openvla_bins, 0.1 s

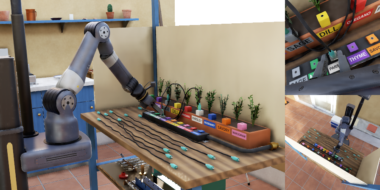R 94 87 1913, 70 63 33, 30 16 -94, 26. Base. Camera 505, -4 -98 -19

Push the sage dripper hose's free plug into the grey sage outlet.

122 122 125 132 133 130 61 128 128 128
